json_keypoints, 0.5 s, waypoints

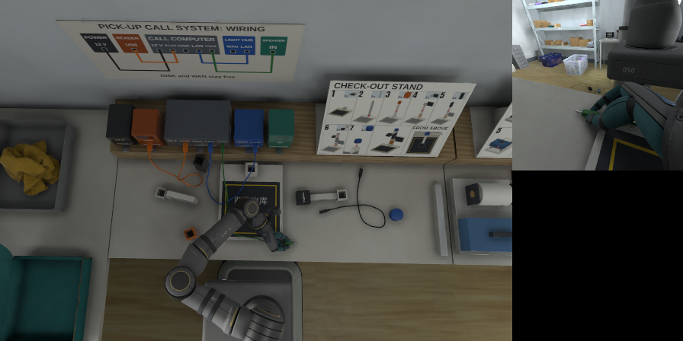R 304 -88 10, -2 -72 -70, -100 2 0, 0, tips 14 31 104, 15 48 105, 6 38 53. Base. Camera 272 22 1314, 22 0 -98, 1 -100 0
{"arm": {"points": [306.5, -2.0, 94.0, 314.3, -88.1, 10.3, 294.3, -87.7, 10.3], "thumb": [14.3, 31.1, 104.2], "index": [15.5, 48.2, 105.1], "middle": [5.7, 38.0, 52.7]}, "base": [0.0, 0.0, 0.000]}

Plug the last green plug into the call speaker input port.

{"arm": {"points": [326.2, -3.6, 151.0, 353.9, -85.5, 67.2, 334.4, -89.7, 67.2], "thumb": [14.6, 38.3, 102.1], "index": [14.7, 39.8, 102.3], "middle": [5.7, 38.0, 53.1]}, "base": [0.0, -0.1, 0.000]}
